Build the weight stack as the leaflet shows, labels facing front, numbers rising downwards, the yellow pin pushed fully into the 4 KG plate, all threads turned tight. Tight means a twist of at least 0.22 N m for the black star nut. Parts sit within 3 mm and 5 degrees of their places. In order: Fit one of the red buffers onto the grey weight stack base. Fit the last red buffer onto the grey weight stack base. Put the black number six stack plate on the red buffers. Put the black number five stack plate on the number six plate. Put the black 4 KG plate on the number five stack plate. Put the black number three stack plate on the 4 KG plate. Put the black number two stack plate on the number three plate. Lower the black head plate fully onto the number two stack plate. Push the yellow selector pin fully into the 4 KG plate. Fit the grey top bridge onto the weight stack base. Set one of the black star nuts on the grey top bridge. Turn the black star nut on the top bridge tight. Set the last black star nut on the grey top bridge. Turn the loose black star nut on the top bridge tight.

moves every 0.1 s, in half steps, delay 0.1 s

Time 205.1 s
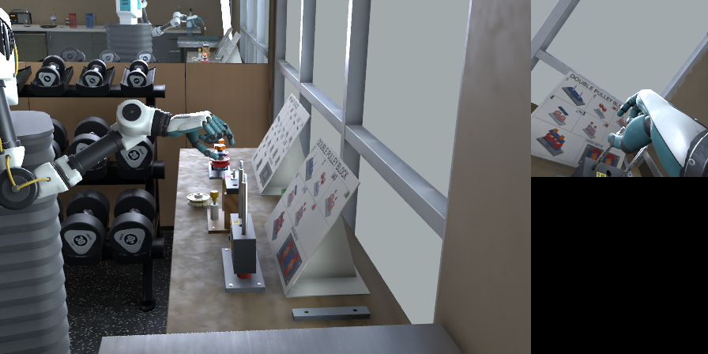C517 R477594615568574502574432499023t515520624i515573625m506543574r490540566l478538560e361613590

B500498546
B500497557
B500497561
B500498555
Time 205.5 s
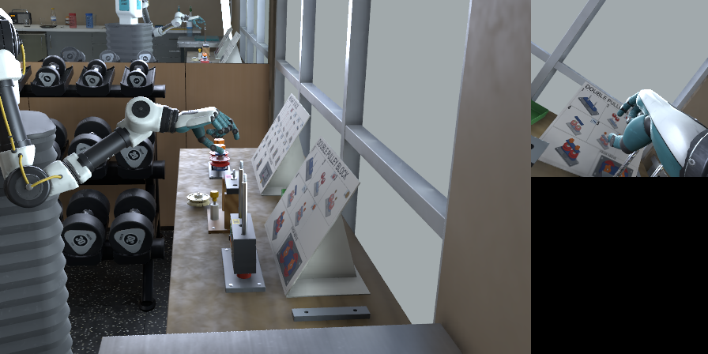C517 R480594632567574510573432507023t515520624i515573625m506543574r490540566l478538560e367613594

B500498543
B500499523
hold
hold
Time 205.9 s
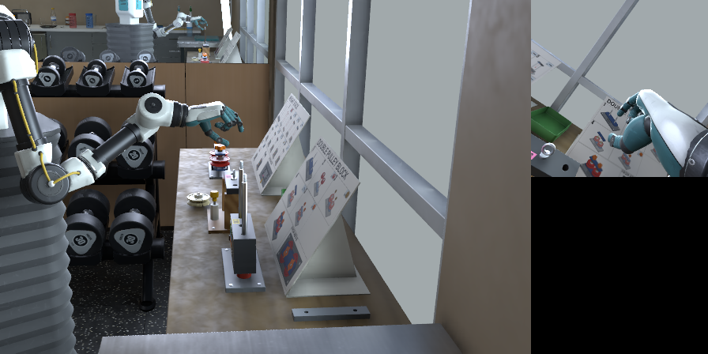C517 R481594651565574518572432516023t515520624i515573625m506543574r490540566l478538560e374613599

hold
hold
R500498502
hold
